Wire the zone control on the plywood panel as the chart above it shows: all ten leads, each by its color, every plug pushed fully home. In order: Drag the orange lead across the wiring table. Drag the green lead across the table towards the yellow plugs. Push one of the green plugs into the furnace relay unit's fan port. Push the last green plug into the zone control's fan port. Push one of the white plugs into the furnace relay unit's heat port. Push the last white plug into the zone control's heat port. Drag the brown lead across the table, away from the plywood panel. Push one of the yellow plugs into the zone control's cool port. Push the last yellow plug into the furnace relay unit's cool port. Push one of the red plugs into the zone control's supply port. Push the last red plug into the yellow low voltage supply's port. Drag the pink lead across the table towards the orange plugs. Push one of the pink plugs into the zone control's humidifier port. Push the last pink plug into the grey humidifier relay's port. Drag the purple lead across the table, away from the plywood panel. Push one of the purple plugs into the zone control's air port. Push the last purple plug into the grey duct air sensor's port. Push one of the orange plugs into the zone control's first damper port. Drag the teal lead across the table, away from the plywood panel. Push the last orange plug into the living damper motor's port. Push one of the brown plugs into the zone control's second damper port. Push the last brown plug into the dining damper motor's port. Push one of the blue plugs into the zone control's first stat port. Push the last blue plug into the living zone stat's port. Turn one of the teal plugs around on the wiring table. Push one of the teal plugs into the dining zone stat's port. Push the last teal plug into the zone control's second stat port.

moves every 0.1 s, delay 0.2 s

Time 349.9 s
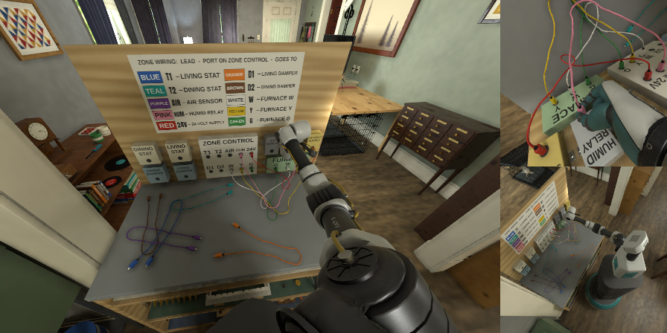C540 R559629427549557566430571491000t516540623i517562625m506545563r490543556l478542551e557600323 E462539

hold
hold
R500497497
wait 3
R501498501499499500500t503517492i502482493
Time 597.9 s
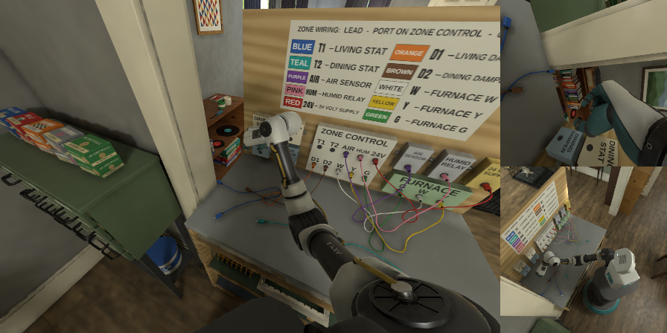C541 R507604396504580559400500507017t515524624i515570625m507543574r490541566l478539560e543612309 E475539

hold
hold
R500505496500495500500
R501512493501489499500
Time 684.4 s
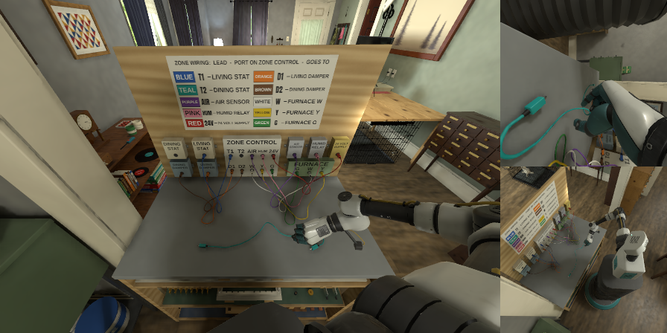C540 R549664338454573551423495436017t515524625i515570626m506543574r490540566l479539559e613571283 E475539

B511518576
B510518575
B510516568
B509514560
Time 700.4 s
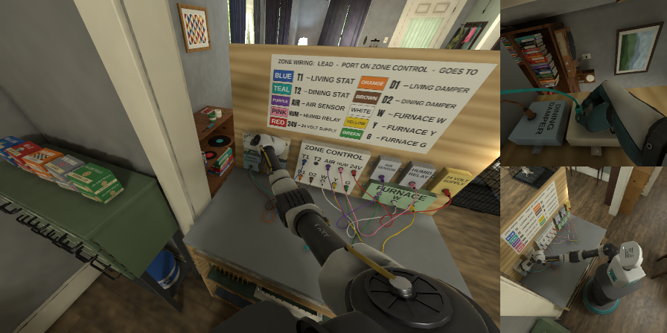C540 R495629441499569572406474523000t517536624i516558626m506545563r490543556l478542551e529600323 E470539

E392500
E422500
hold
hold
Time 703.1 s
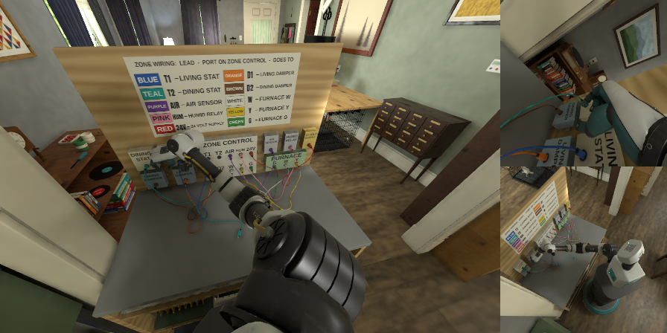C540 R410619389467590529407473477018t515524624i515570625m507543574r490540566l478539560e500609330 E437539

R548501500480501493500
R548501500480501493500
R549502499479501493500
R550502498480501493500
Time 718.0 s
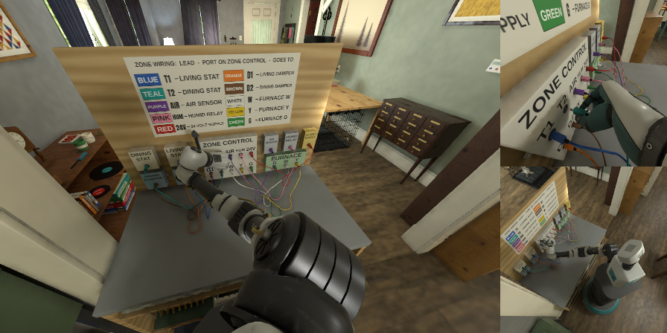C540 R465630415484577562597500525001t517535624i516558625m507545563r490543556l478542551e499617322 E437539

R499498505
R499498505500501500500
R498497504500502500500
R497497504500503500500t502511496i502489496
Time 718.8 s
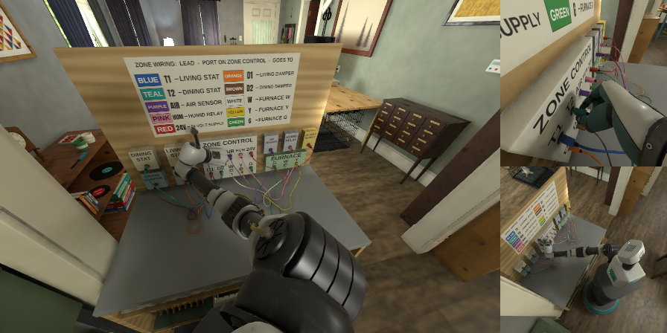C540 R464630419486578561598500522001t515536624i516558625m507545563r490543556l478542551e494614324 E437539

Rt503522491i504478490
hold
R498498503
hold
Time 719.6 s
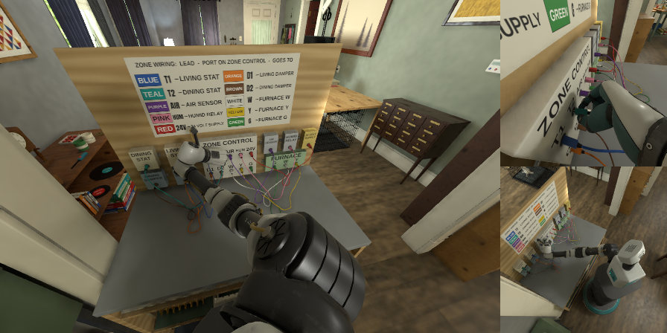C540 R464630420488577562598500519000t513537623i518558625m506545563r490543556l478542551e492613325 E437539

R496501501504502501500
R496500502
R496499504
R496499505
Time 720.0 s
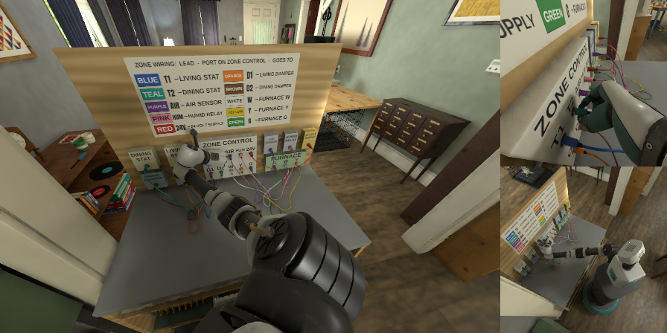C540 R463630420490574567599500515000t512537623i519558625m506545563r490543556l478542551e492614323 E437539

R495499507500500501500
hold
R495500505501500500500
hold
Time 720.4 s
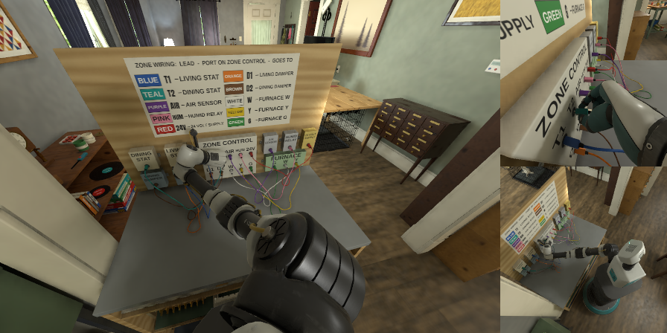C540 R463630421490574567599500514000t511538623i518559625m506545563r490543556l478542551e490613324 E437539

R496500504
hold
hold
R495500502501502501500
R494500501501504501500
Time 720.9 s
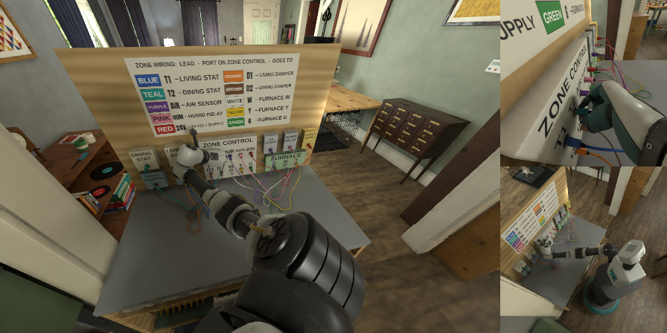C540 R463630421491573567599500513000t510539622i518559625m506545563r490543556l478542551e490612324 E437539

R493500501501505501500
R493500502501503500500
R494500503501502500500
R495500504
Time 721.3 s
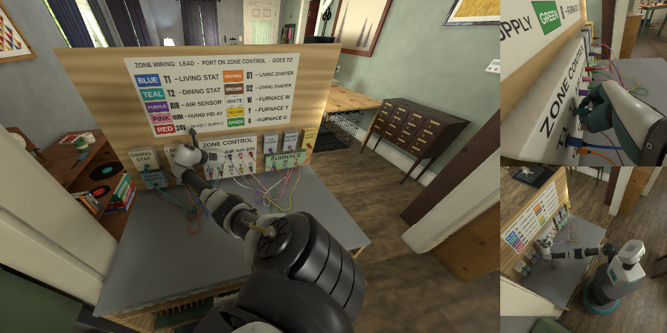C540 R463630421494573568600500508000t510539622i519559625m506545563r490543556l478542551e487611324 E437539

R495500506
R495500507
hold
hold
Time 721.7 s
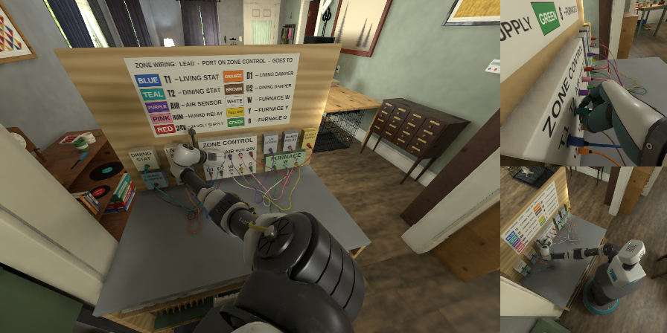C540 R462630422496572569600500506000t510540622i519560625m506545563r490543556l478542551e485610325 E437539

R496500503
hold
hold
R497500501t507515494i501479491m500500501r500500501
R498499500t506501500i499492497m500499505r500499502l501498503
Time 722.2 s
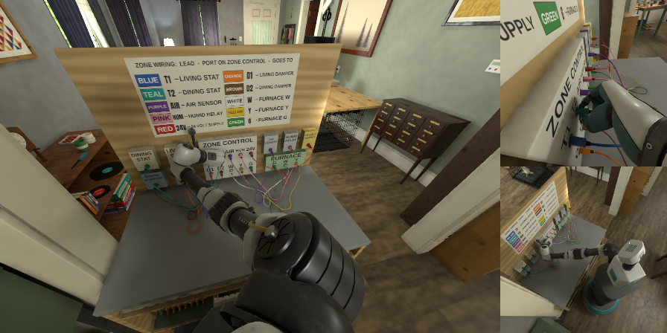C540 R462630422496572569600500506000t510540622i519560625m506545563r490543556l478542551e485609325 E437539

R499498498t505485502i497510500m500500506r500498505l501498506
R500497496500500500500t505480502i498516500m500499506r500498508l501498507
R502493492t502481501i498517500m500500503
R503487488t502487501i499509500m500500502r500499505
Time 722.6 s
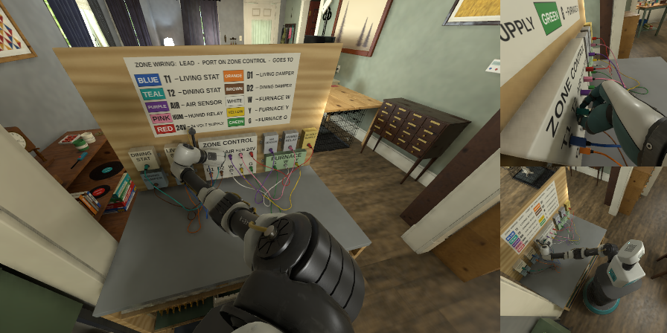C540 R462630421495572569600500507007t514532623i516564625m507544568r490541560l478540555e486610324 E437539

R505480481501500500500i500502500m500500504r500500502l500500501
R507477474t500499500i500499500
R508478469502497500500t499502500
R508483469503493500500t500502500
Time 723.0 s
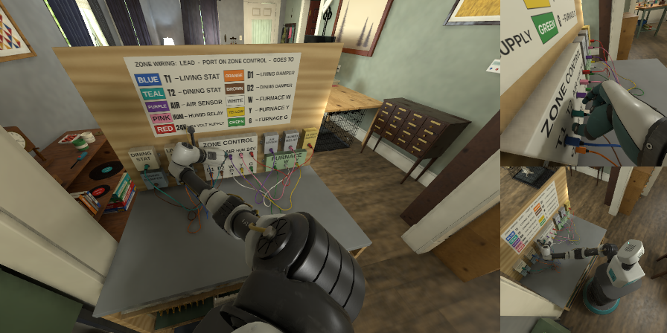C540 R464626416496572569600500506029t515516625i515577625m507543572r490540566l478539559e489612322 E437539

R508491471505488499500
R509497472506485499500
R511502469505483499500
R514505464503484498500
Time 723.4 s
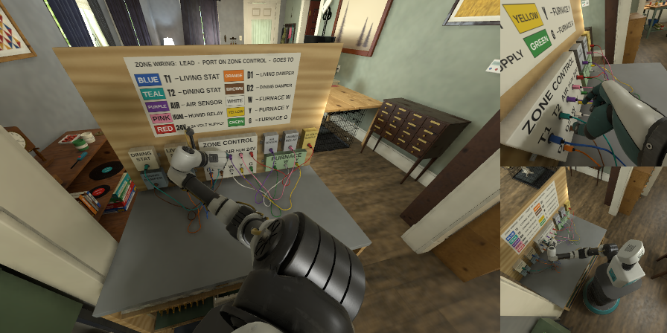C540 R466620406488569572599499517027t515518624i515576625m506543574r490540566l478539559e499620319 E437539

R518513459500485497500
R520522455498486497500
R522528454496487497500
R523530453495488497500
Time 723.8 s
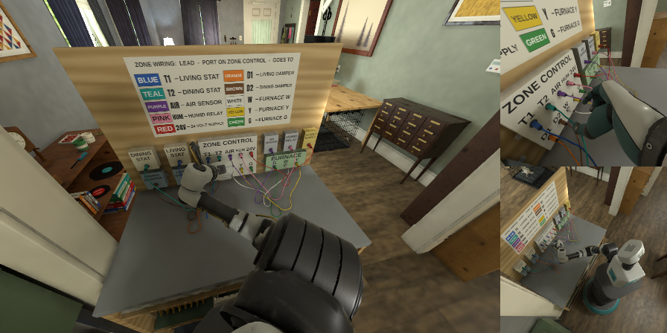C540 R471624392475567570593496537027t515518624i515576625m506543574r490540566l478539559e518627312 E437539

R525530452494489497500
R525529451493489497500
R527527451493489497500
R527525452493489497500
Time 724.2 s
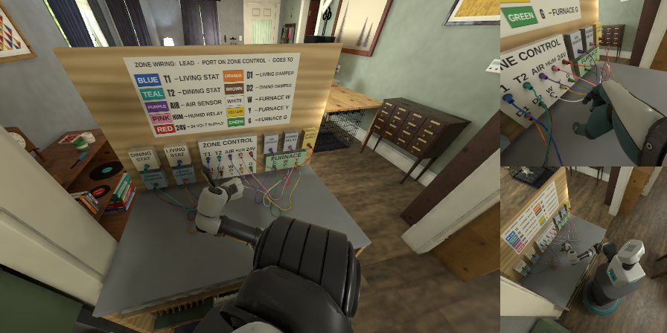C540 R480636374467572561586495552027t515518624i515576625m506543574r490540566l478539559e539630302 E437539

R526521455493490497500
R523517460493491497500
R519512468494492498500
R514509476495494499500
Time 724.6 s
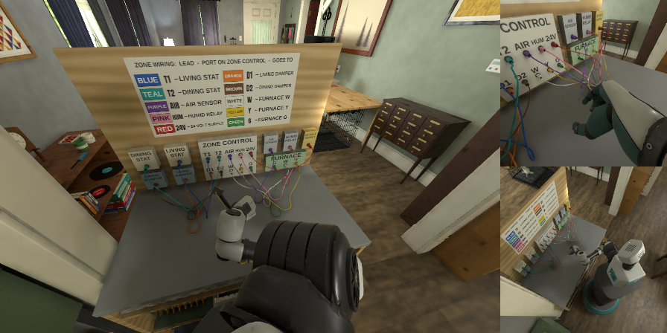C540 R490645356462579549577498563027t515518624i515576625m506543574r490540566l478539559e558626290 E437539

R507505486
R501501494
hold
hold
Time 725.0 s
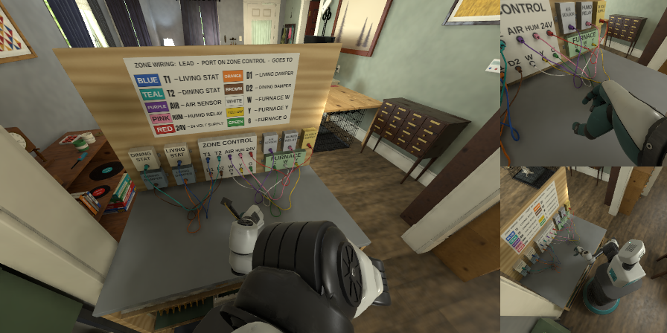C540 R495649348460581542573500568027t515518624i515576625m506543574r490540566l478539559e569620284 E437539

hold
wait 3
R497500500
hold
R497500500
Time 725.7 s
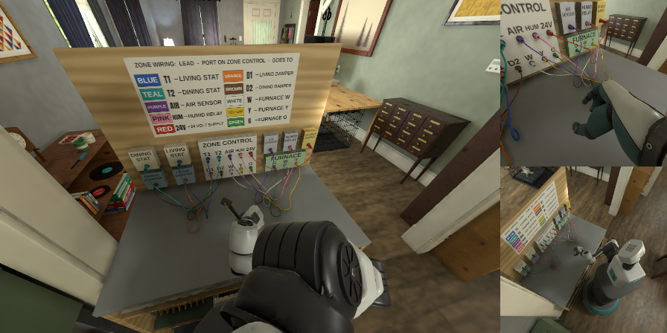C540 R495649348460581542573500568027t515518624i515576625m506543574r490540566l478539559e569620283 E437539

hold
hold
hold
hold
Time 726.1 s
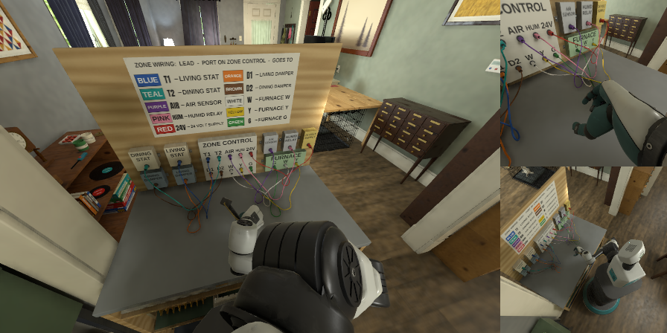C540 R494649348460581542573500568027t515518624i515576625m506543574r490540566l478539559e569620283 E437539

hold
hold
hold
hold
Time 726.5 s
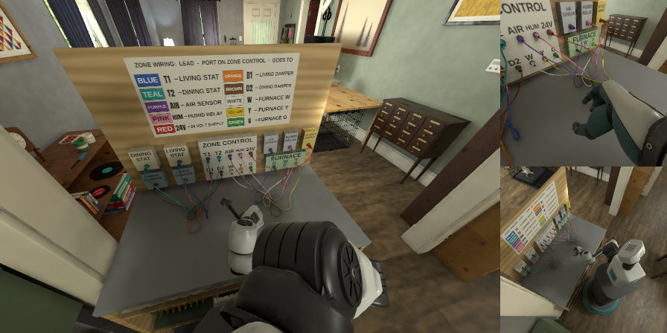C540 R494649348460581542573500568027t515518624i515576625m506543574r490540566l478539559e569620283 E437539

hold
hold
hold
hold
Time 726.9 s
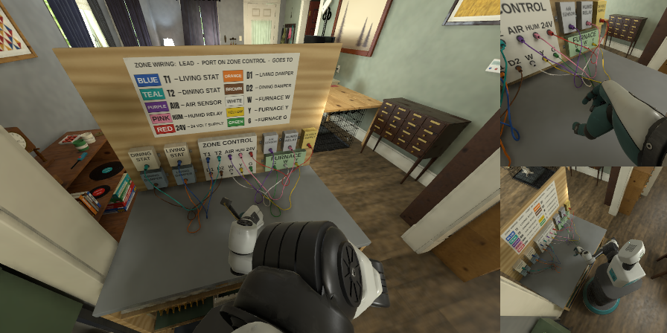C540 R494649348460581542573500568027t515518624i515576625m506543574r490540566l478539559e569620283 E437539

done
